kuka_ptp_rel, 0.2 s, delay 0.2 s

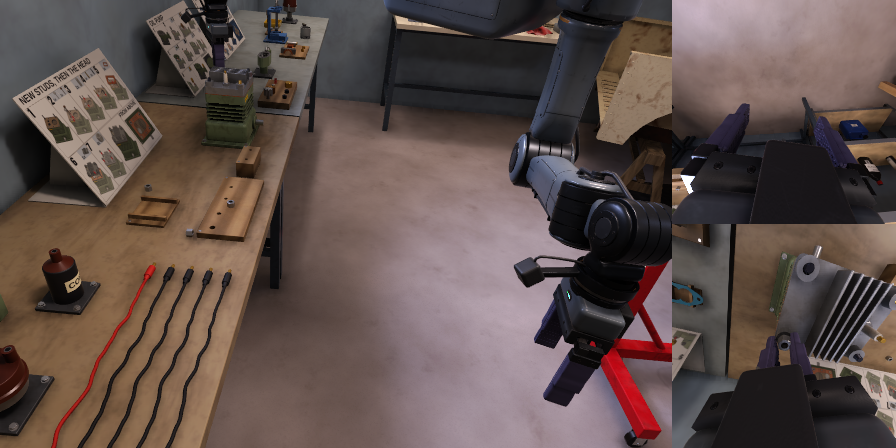R joints 31 106 -111 70 -13 33 -80, 9 -809 216, 0 0 -100, 38 92 0, 19. L joints -3 -2 31 113 19 -105 69, 361 441 192, 13 -4 -99, 87 48 9, 94. Torso joints 629. Base. Camera 880 488 673, -63 -54 -57, -69 72 8

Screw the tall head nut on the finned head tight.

R: PTP_REL {A1 2.87, A2 0.35, A3 -1.14, A4 -0.14, A5 -2.10, A6 -0.13, A7 4.31}
R: GRIP(0.3)
L: PTP_REL {A1 -0.02, A2 0.05, A3 -0.02, A4 0.12, A5 0.00, A6 -0.13, A7 0.04}
SET_torso({t1 -0.8})
